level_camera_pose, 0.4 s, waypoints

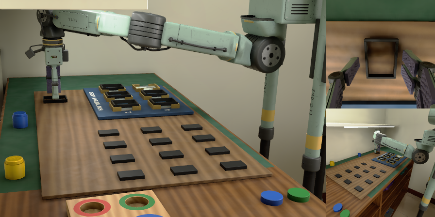R -345 367 1476, 0 100 0, -28 0 96, 70. Base. Camera 1209, 1 27 96, 100 -2 0
R414592619500600500472500596070 B500500500

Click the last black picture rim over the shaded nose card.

R414594619500600500472500596070
